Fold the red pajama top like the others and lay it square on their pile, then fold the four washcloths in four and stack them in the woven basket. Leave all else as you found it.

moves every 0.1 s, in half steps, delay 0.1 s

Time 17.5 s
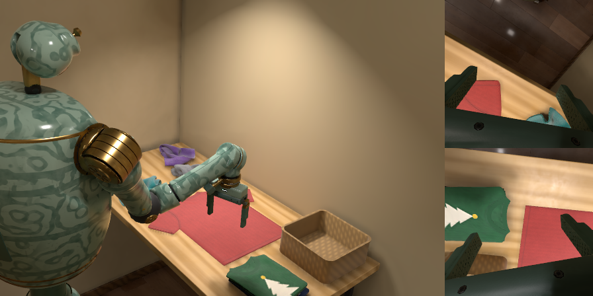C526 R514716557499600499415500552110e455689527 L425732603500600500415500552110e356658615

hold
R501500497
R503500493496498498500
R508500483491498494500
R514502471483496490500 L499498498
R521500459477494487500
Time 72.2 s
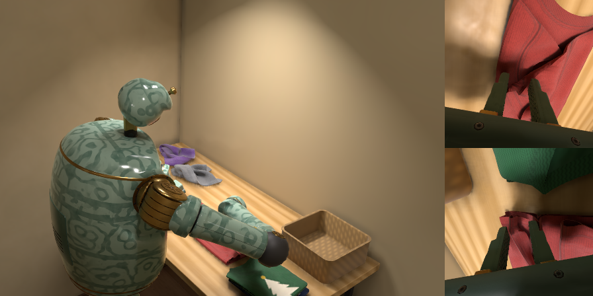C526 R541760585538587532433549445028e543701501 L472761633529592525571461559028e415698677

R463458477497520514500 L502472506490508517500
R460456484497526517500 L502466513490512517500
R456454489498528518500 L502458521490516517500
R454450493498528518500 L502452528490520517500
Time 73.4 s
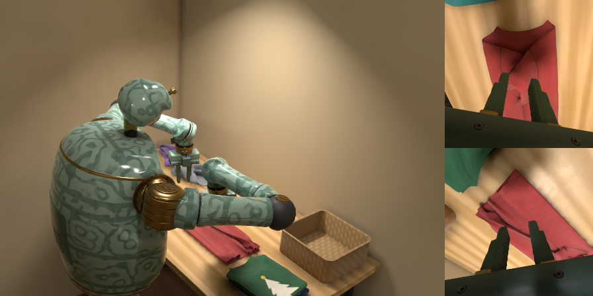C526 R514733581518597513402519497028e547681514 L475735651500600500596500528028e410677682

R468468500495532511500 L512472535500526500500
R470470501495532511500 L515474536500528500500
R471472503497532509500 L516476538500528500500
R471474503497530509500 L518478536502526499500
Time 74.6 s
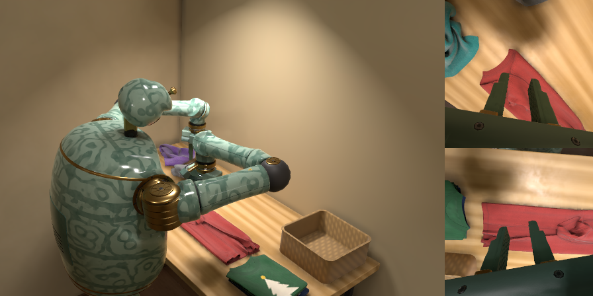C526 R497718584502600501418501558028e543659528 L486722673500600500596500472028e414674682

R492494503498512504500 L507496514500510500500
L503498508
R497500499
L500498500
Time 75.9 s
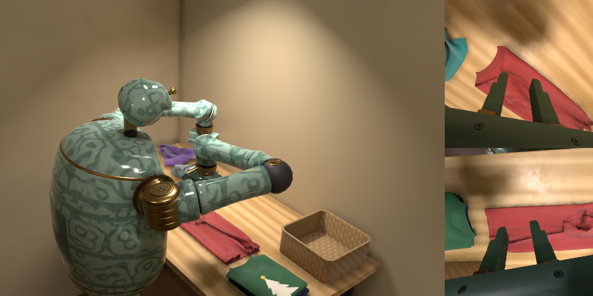C526 R498720581502600503426500567031e545659525 L493723667500600500591500459031e423674681

R517522476505508497500 L547512434500514500500
R519524478505508497500 L548516431500514500500
R519526478504508495500 L548516431499516498500
R515526480504508495500e509524474 L546516432499516498500
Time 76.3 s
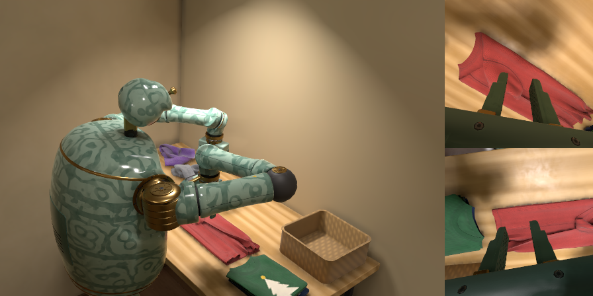C526 R502725576505600506430500571031e547662518 L504725653499600501587501450031e436676677

R515526483504508495500 L545518431499516498500
R515526483504508495500 L545520431500516500500
R511526485505506497500 L546520432500514500500
R512530489503504498500 L546522432499512498500
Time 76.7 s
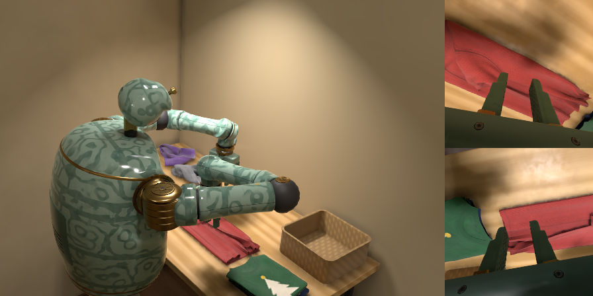C526 R506731572510599509434500575031e548667513 L514730638499600500580501440031e450679671

R513530491 L543524435499510498500
R516530492 L543528435501510497500
R517530493502500499500 L543530435501510497500
R517532496 L541532436500508500500
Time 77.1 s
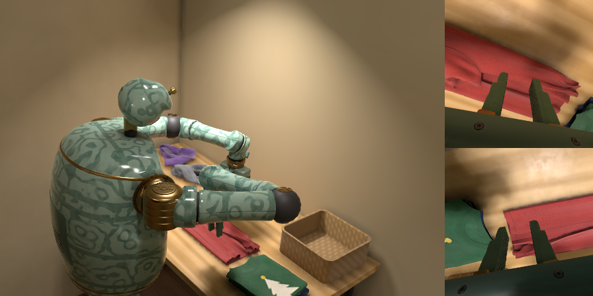C526 R509738570511599510436500577031e549672509 L524735623500600500574501433031e463683661

R517534500502500499500 L541534436500506500500
R518534502 L539538437499508498500
R518534502501500497500 L538540438499508498500
R517532503 L535538442501508497500
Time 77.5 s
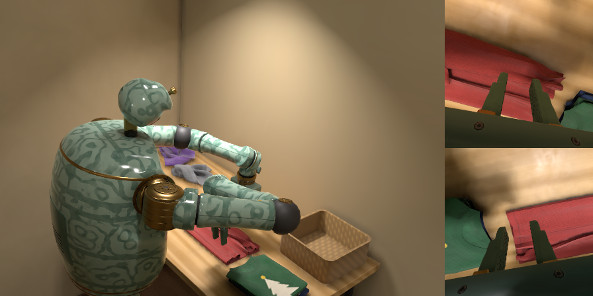C526 R514746569511599510436499577031e549679505 L533744608499600500570501429031e473688648

R515528504502500499500 L531536450501506497500
R513524505 L527532458499506498500
R512522507502500499500 L523528463
R509518506 L517524469502504499500
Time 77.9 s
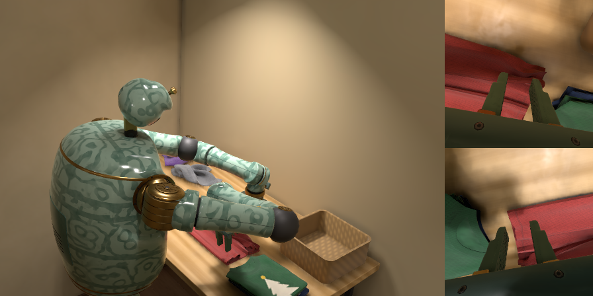C526 R518752570513599511436500577031e548684504 L540752597499600500566501425031e479693634

R505514504 L515520475502504499500
R502508503 L510510486
R501502502
hold
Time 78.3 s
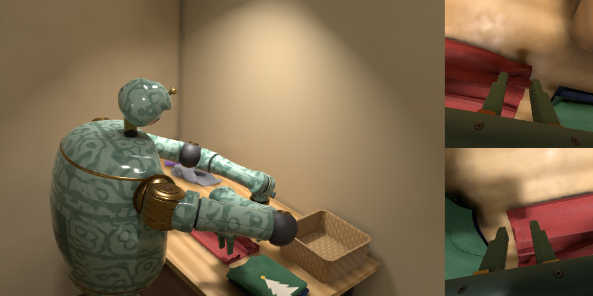C526 R519756571513599511436500577031e548686504 L544756591499600501564501423031e481695627

hold
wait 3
R497498499
hold
hold
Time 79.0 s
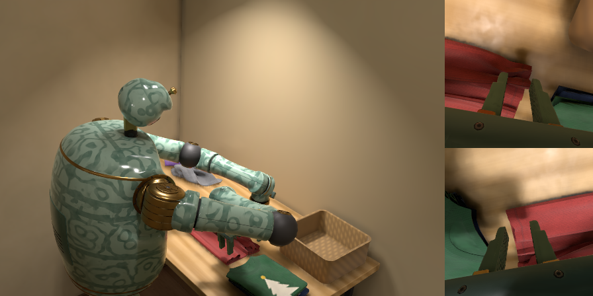C526 R519756571513599511436500577031e548686504 L544756591500600501564501424031e481695627

R500510500 L499510498
R498524501e495526496 L497524499
R498532504e494530499 L497532499
R501534504502498499500 L500532500
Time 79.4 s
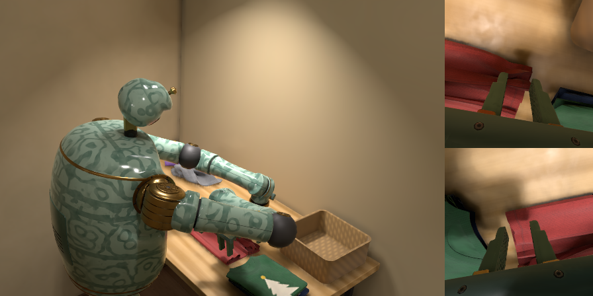C526 R519758571513599511436500577031e547689504 L544759591500600501564501423031e481697626

R499532503 L498530501499500498500
R499526503 L497526499
R497514502 L498514501
hold
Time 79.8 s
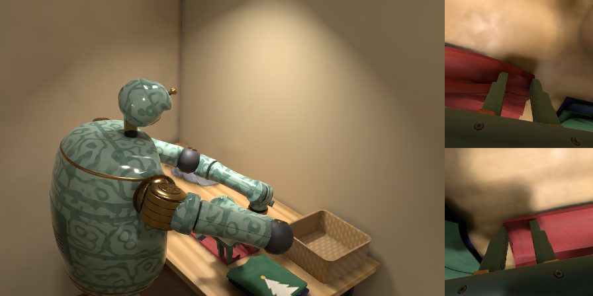C526 R519765572513598512435500576031e546694504 L544766591500600500564500424031e480700625

hold
L500500500
R500502500 L500502500
R500504500
R500504500 L499502498
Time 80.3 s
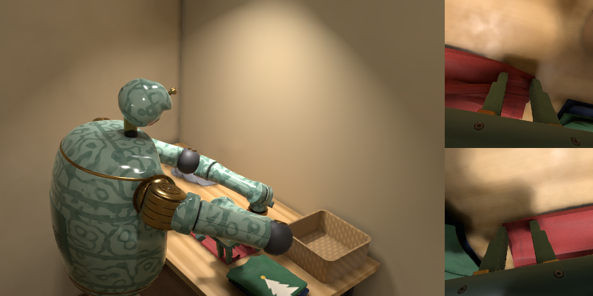C526 R519766572513598512435500576031e546694504 L544766591500600500565500424031e480701625

L500504500
R500502500
R500502500
R500502500 L499502498
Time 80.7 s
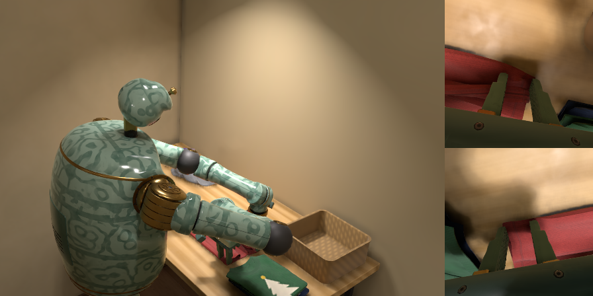C526 R519767573513598512435500576031e546695504 L544767591500600500565500424031e480701624

R500502500 L500504500
hold
R500502500
hold
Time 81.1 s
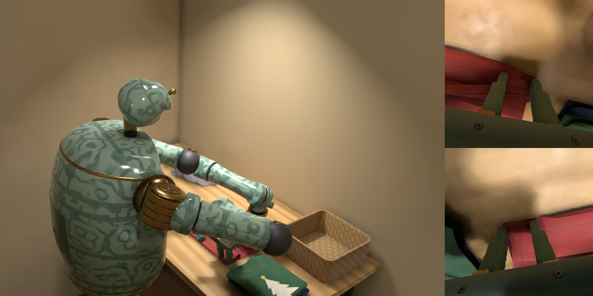C526 R519767573513598512435500576031e546695504 L544767591500600500564500424031e480701624

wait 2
R500502500500500500490 L500504500500500500490
R500502500500500500490 L500504500500500500490
R500502500500500500490 L498504501500500500490
R500502500500500500490 L498504501500500500490
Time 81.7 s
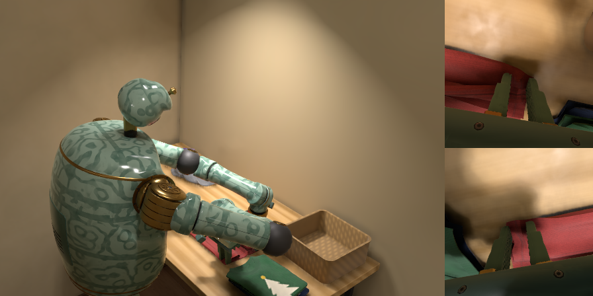C526 R519767573514598512435500576017e545695504 L544767591500600500564500424018e480701624

R500504500500500500491 L500504500500500500491
R500504500500500500494 L499504498500500500493
L499504498500500500495
hold
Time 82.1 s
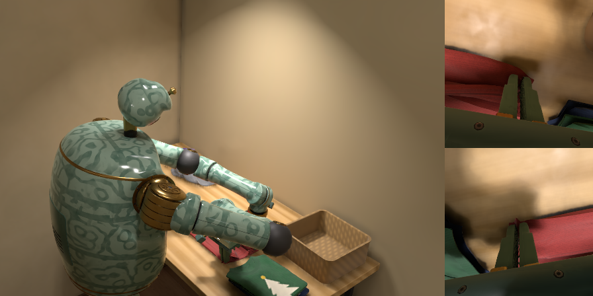C526 R519768573514598512435500576004e545695504 L544767591500600500565500424005e480701624

hold
hold
L500504500500500500490
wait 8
L500506500
hold
L500504500
hold
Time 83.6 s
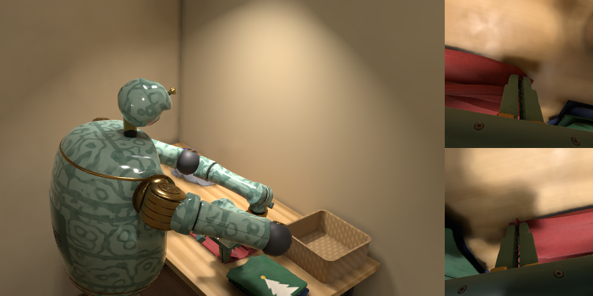C526 R519768573514598512435500576004e545695504 L544767591500600500565500424005e480701624

R502506499
R502504499
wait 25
L500506500
hold
L500504500
hold
hold
hold
hold
hold
hold
hold
hold
hold
hold
L500506500
hold
L500504500
hold
hold
R500494500 L499492503
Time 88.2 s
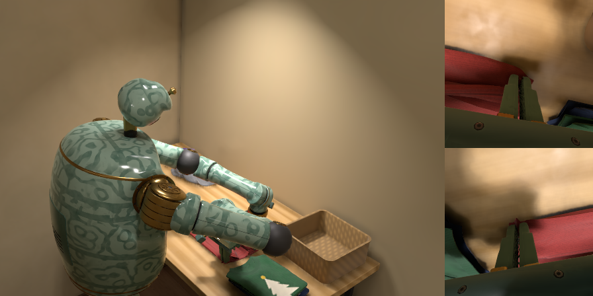C526 R519768573513598512435500576004e545695504 L544767591500600500565500424005e480701624

R499480503 L497480507
R496464505500502500495 L498464511
R491452508 L496452515
R488446511498500501500 L494446519
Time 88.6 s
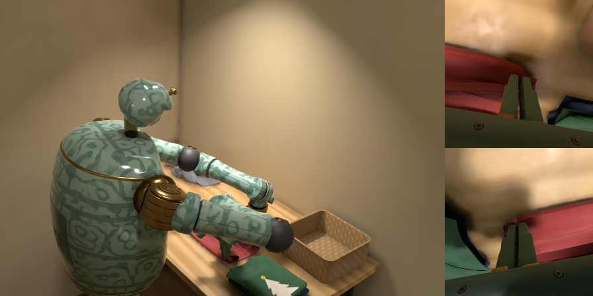C526 R519762573514598512436500577002e546693505 L543761593500600500564500424004e480699627

R489442515 L491444523
R486442519 L492444527
R483444521 L490446531
R478446525 L484448533
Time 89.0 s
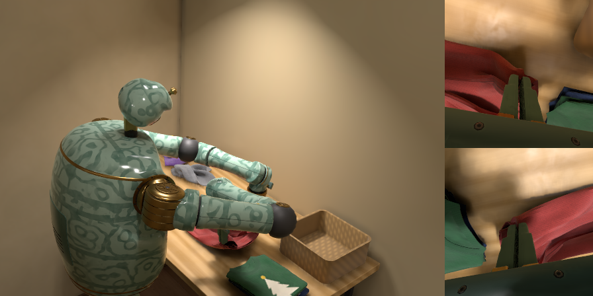C526 R516749577513599511436500576002e548684510 L542749599501600500564500424004e479693634

R478450527 L481450532
R475454531 L476452533
R474456532 L472456534
R474462532 L472462534
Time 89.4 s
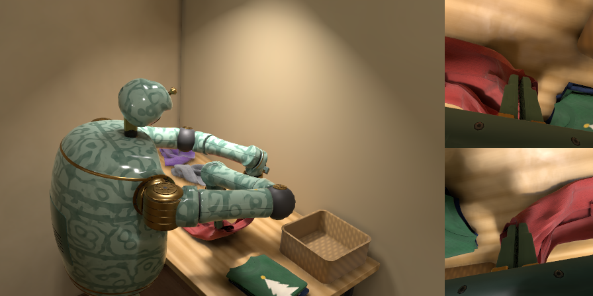C526 R511738584513599511436500577002e547675519 L537738606501600500564499424004e476687643

R474470532 L473468531
R478478527500500500500 L476476526
R484482518 L482484520
R490490510 L490492510
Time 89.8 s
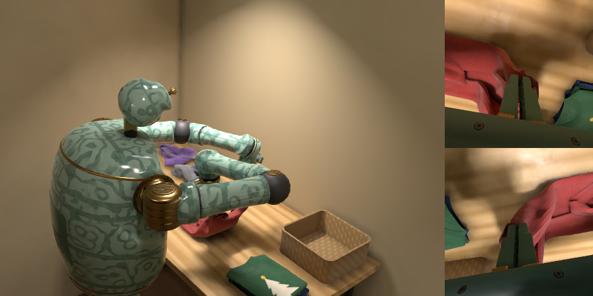C526 R505732590513599511435500576002e544669528 L532732613500600500564500423004e471683652

hold
hold
L502498499
L500498500
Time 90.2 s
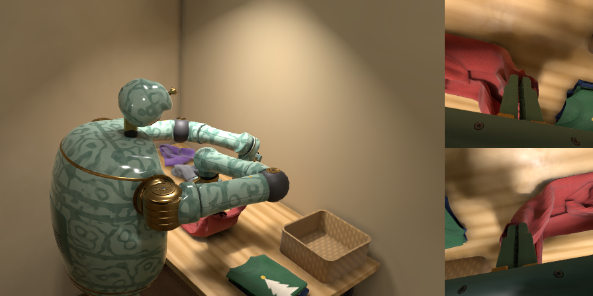C526 R505731591513599511436500576002e544668529 L531731613500600500564500424004e470682653

hold
hold
B500502500
B498509500
B496520500
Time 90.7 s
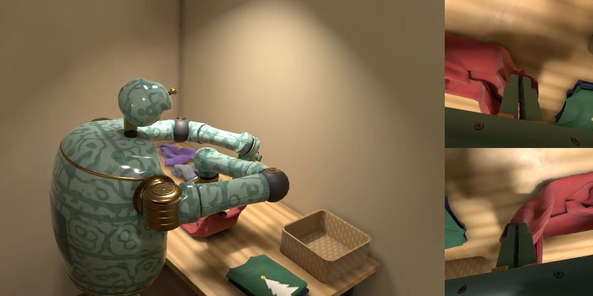C526 R504731591513599511435500576002e543668530 L531731614500600500564500424004e470682653

R495498503499500498500 B494531500
B492539500
B491544500
B491546500
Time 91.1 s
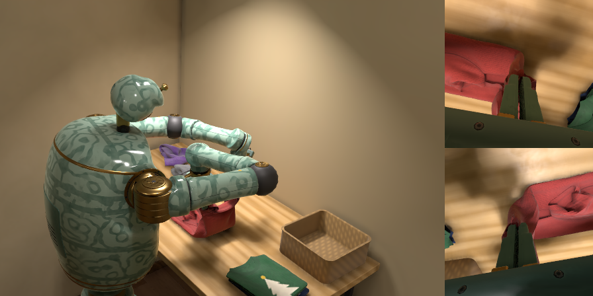C526 R496731601513599511435500576002e535668540 L522731623500600500564500424004e462682663

B492546500
R500500500 B492542500
B493536500
B494528500
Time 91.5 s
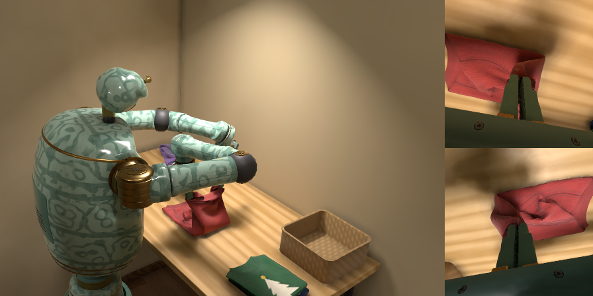C526 R483731617513599511435500576002e521668555 L509731639500600500564500424004e449682678

B496519500
hold
hold
hold
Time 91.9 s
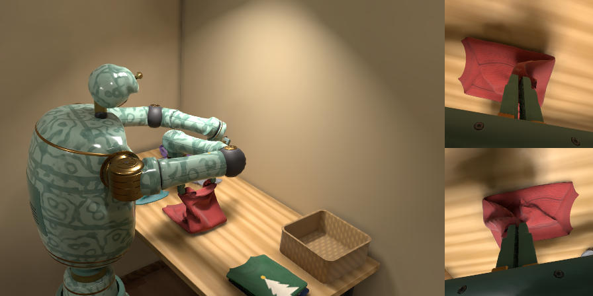C526 R476731623514599511436501576002e516668562 L503731646500600500564499424004e442682685

hold
hold
hold
hold
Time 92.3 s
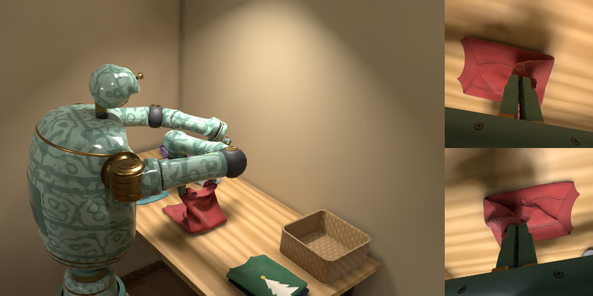C526 R477731623513599511435500576002e516668561 L503731645500600500564500424004e443682685

hold
hold
hold
R492504503499500498500 L497502507499500498500
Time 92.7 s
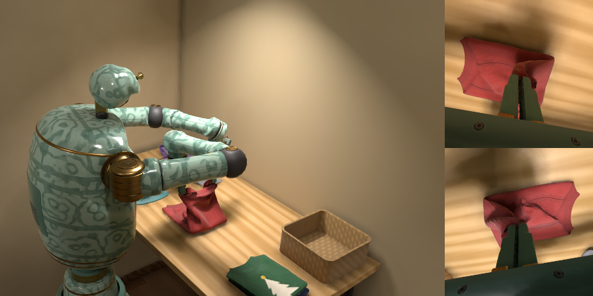C526 R477731623513599511435500576002e516668561 L503731645500600500564500424004e443682685

R485508506495500496500 L496508515495500496500
R479512512493500493500 L492514524493500493500
R474516515492500491500 L491518530492500491500
R471522518489500491500 L488522532489500491500
